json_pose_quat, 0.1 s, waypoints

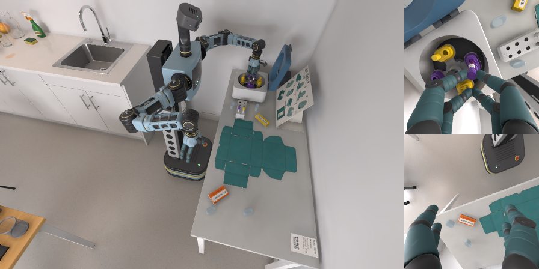R 218 -471 272, 0 0 -100, 34 94 0, 112, tips 19 -66 131, 19 66 131, -19 66 131, -19 -66 131. L 450 330 208, 0 1 -100, -45 -89 -1, 10, tips 19 14 130, 19 -13 130, -19 -4 131, -19 7 131. Base. Camera 403 -987 1094, -16 59 -79, 97 25 -1
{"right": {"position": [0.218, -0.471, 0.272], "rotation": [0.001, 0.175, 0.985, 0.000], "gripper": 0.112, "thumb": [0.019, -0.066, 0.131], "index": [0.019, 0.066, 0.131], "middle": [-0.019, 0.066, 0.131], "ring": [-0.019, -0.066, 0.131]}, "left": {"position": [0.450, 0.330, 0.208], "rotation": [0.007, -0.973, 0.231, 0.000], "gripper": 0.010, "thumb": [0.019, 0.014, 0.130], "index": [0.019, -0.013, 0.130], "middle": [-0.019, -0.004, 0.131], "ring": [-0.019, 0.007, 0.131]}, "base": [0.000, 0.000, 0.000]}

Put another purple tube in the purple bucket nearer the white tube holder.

{"right": {"position": [0.218, -0.472, 0.271], "rotation": [0.002, 0.172, 0.985, 0.001]}, "left": {"position": [0.450, 0.330, 0.178], "gripper": 0.000, "thumb": [0.019, 0.005, 0.127], "index": [0.019, 0.002, 0.124], "middle": [-0.019, 0.012, 0.122], "ring": [-0.019, -0.009, 0.123]}, "base": [0.000, 0.000, 0.001]}
